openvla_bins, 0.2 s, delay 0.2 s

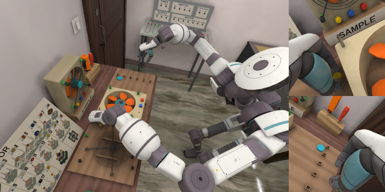R -2 -265 1149, -11 65 75, -98 -21 4, 13, tips 22 34 153, 23 82 154, 9 54 93. L -270 167 946, -9 55 83, 98 21 -3, 7, tips 21 -38 153, 24 -76 155, 9 -55 93. Base. Camera 1697, 11 -66 -74

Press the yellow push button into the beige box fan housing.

128 128 128 128 128 128 29 128 128 128 128 128 128 128 128 128 128 128 128 128 128 128 0 128 128 128 128 128 128 128 128 125 128 128 128
